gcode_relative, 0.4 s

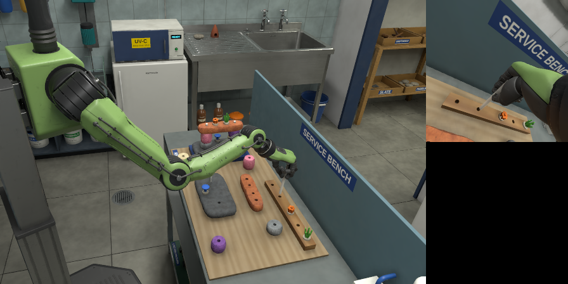R 670 -391 997, 15 -9 -98, 86 -49 18, 2, tips 14 39 124, 21 57 127, 4 55 126, -10 33 67. Base. Camera -159 -1019 1767, 52 66 -54, 80 -60 4

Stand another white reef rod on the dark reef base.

G91 G1 X-60.2 Y30.0 Z15.1 A-0.1 B-0.1 C-0.6 S0.0
